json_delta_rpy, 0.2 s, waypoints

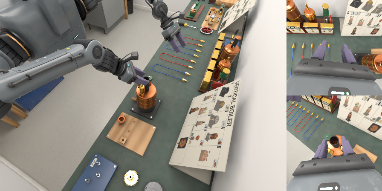R 485 22 259, 52 49 -71, 68 -73 0, 45. L 567 308 259, 70 -12 -71, -18 -98 0, 50. Base. Camera 701 -378 779, -27 50 -82, 89 45 -2

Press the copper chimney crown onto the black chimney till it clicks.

{"right": {"position": {"x": -13.9, "y": -22.8, "z": 13.4}, "rotation": {"roll": -0.3, "pitch": 0.4, "yaw": 1.8}, "grip": 0.75}, "left": {"position": {"x": -0.1, "y": -0.3, "z": -0.1}}, "base": {"forward": -0.1, "left": 0.0, "turn_left": 0.0}}
